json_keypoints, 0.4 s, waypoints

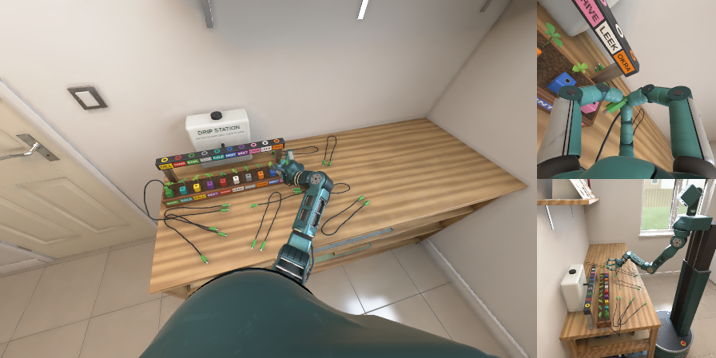R 642 -234 159, 97 -9 -21, 3 -87 49, 10, tips 0 -15 137, 9 5 132, -12 7 137. Base. Camera 104 -19 708, 62 -15 -77, -24 -97 0
{"arm": {"points": [524.9, -223.7, 184.3, 641.3, -221.4, 151.7, 642.1, -247.3, 166.2], "thumb": [0.0, -15.1, 136.8], "index": [9.4, 5.4, 132.5], "middle": [-11.7, 6.7, 137.2]}, "base": [0.0, 0.0, 0.000]}

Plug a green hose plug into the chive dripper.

{"arm": {"points": [554.1, -234.4, 174.4, 670.5, -224.9, 145.0, 672.7, -242.2, 154.7], "thumb": [0.0, -8.1, 132.8], "index": [8.4, 5.4, 131.4], "middle": [-2.5, 1.7, 130.1]}, "base": [-0.1, 0.0, 0.000]}
